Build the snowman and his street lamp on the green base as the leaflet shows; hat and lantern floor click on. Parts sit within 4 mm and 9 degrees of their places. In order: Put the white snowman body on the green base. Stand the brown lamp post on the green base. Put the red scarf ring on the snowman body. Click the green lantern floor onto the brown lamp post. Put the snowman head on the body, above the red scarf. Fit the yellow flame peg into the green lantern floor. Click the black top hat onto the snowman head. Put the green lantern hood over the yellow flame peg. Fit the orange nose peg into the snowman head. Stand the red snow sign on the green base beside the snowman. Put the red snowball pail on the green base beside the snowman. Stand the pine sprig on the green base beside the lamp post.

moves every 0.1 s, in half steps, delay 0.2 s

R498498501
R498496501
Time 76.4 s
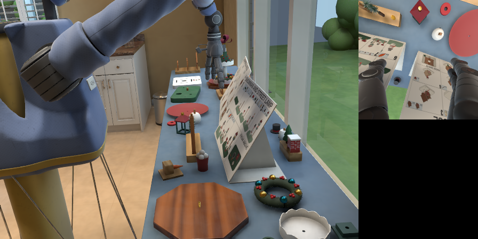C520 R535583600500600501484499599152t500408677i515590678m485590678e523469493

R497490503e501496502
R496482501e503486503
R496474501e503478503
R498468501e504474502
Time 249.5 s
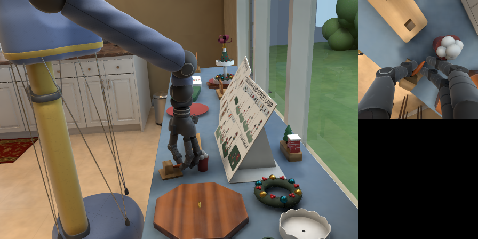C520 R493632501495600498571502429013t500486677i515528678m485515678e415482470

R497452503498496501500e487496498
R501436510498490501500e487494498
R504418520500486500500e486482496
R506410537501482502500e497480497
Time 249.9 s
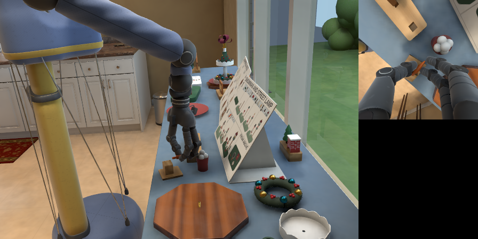C520 R493622501495600497572502431013t500486677i515528678m485515678e411480470

R510410557500478503500e518484500
R515422576498474501500e537486503
R517436588498474501500e552488505
R518448598500474503500e565492508
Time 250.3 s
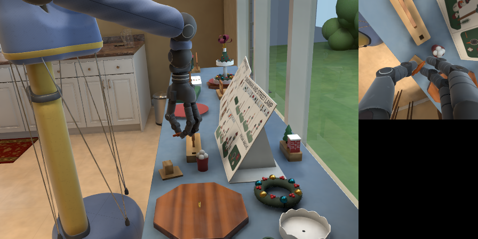C520 R495603511496600497581502442013t500486677i515529678m485515678e409477469

R518458603501472502500
R515468606501470502500
R510474607500470503500e591488520
R510480607501470502500
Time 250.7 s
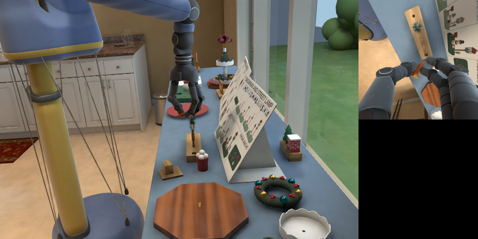C520 R499593532496600495592502460013t500486677i515529678m485515678e421474471

R510486610500468500500
R506490611500468500500
R504492610501468502500
R502494609501466502500
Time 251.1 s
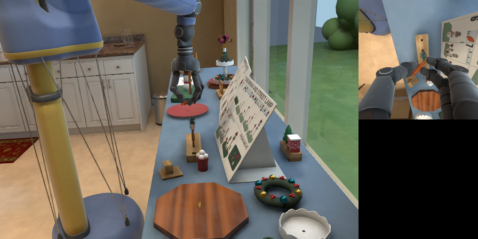C520 R502590556497600494599502484013t500486677i515529678m485515678e444470477

R499496606501466502500
R495498607503464500500
R493500609503464500500e605482573
R492500607500466500500
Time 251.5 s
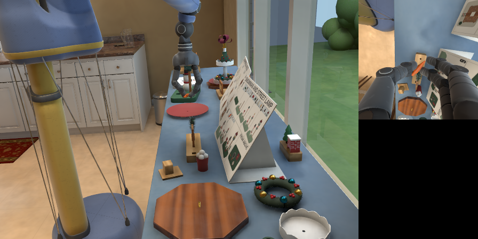C520 R502589580498600493599503510013t500486677i515529678m485515678e470466489

R492500607500464500500
R486506607501464502500
R485506608501464502500e589494603
R483506609501462502500e585494611
